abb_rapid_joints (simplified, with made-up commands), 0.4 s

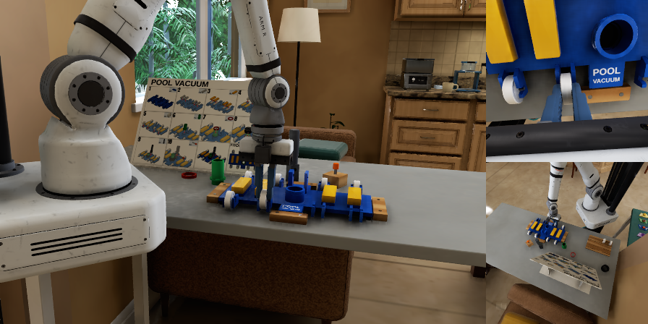R joints -3 29 133 0 18 -43, 434 21 869, -1 0 -100, 72 -70 -1, 13. Torso joints 534. Base. Camera -60 -752 1169, 48 84 -24, 87 -49 2
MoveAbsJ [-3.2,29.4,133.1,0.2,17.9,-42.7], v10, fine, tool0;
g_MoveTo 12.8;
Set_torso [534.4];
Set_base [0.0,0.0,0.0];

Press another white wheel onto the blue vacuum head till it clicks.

MoveAbsJ [-3.2,26.4,133.1,0.2,21.0,-42.7], v60, fine, tool0;
g_MoveTo 0.0;
Set_base [0.2,0.0,0.0];
